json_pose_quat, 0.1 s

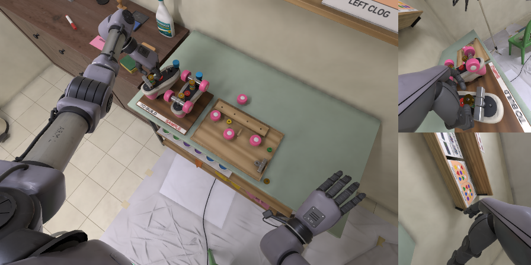R 444 -255 299, 75 -49 -44, 58 16 80, 96, tips 15 -12 123, 26 105 124, 5 106 125, -16 106 122, -40 102 103. L 542 491 170, 0 0 -100, -26 97 0, 19, tips 15 -22 108, 23 -69 110, 5 -44 74, -11 -40 66, -27 -37 60. Base. Head 33 69. Camera 207 30 869, 30 20 -93, 54 -84 0
{"right": {"position": [0.444, -0.255, 0.299], "rotation": [0.509, 0.634, 0.566, 0.139], "gripper": 0.096, "thumb": [0.015, -0.012, 0.123], "index": [0.026, 0.105, 0.124], "middle": [0.005, 0.106, 0.125], "ring": [-0.016, 0.106, 0.122], "little": [-0.040, 0.102, 0.103]}, "left": {"position": [0.542, 0.491, 0.170], "rotation": [0.001, -0.131, 0.991, 0.000], "gripper": 0.019, "thumb": [0.015, -0.022, 0.108], "index": [0.023, -0.069, 0.110], "middle": [0.005, -0.044, 0.074], "ring": [-0.011, -0.040, 0.066], "little": [-0.027, -0.037, 0.060]}, "base": [0.000, 0.000, 0.000], "head": [0.575, 1.201]}

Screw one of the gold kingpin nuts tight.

{"left": {"position": [0.542, 0.491, 0.173], "rotation": [0.001, -0.131, 0.991, -0.001], "gripper": 0.018, "thumb": [0.016, -0.023, 0.108], "little": [-0.027, -0.038, 0.059]}, "head": [0.572, 1.200]}
